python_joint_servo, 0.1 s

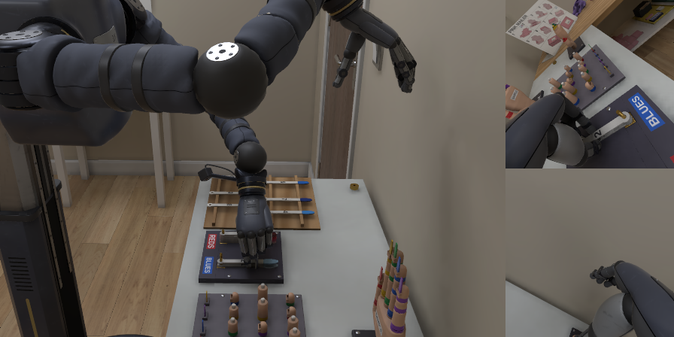R joints 93 21 -70 90 -122 95 -119, 608 -50 425, 0 0 -100, 100 0 0, 96, tips 15 -12 123, 21 106 124, 4 106 125, -13 107 122, -28 104 102. L joints 39 26 -78 99 56 -44 -22, 387 -53 24, 6 -8 -99, -7 99 -9, 1, tips 15 -35 125, 16 -59 126, 7 -43 72, -10 -40 64, -21 -39 58. Torso joints 771. Camera 449 -951 699, -5 89 -45, 100 6 0
right.servo_j([1.619, 0.375, -1.217, 1.570, -2.124, 1.663, -2.073])
right.gripper.move(0.096)
right.move_thumb(0.015, -0.012, 0.123)
right.move_index(0.021, 0.106, 0.124)
right.move_middle(0.004, 0.106, 0.125)
right.move_ring(-0.013, 0.107, 0.122)
right.move_little(-0.028, 0.104, 0.102)
left.servo_j([0.689, 0.458, -1.366, 1.732, 0.973, -0.765, -0.383])
left.gripper.move(0.001)
left.move_thumb(0.015, -0.035, 0.125)
left.move_index(0.016, -0.059, 0.126)
left.move_middle(0.007, -0.043, 0.072)
left.move_ring(-0.010, -0.040, 0.064)
left.move_little(-0.021, -0.039, 0.058)
torso.move(0.771)

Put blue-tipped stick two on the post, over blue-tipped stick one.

right.servo_j([1.618, 0.375, -1.218, 1.567, -2.124, 1.662, -2.075])
left.servo_j([0.668, 0.464, -1.368, 1.762, 0.869, -0.756, -0.349])
left.gripper.move(0.000)
left.move_thumb(0.015, -0.036, 0.125)
left.move_index(0.016, -0.057, 0.125)
left.move_ring(-0.010, -0.041, 0.064)
